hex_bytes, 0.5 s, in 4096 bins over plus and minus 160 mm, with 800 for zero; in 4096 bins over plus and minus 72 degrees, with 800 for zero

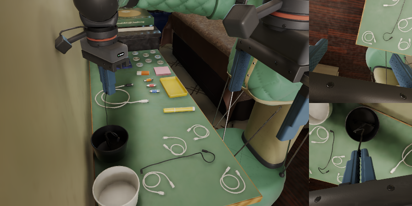R -109 286 448, 0 100 0, -76 0 65, 5. L 160 190 258, 0 100 0, -26 0 97, 110. Camera 514, 1 59 81, 100 -1 0

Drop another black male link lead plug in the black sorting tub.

80E7ACBBB800800800FFF800800800800800800000
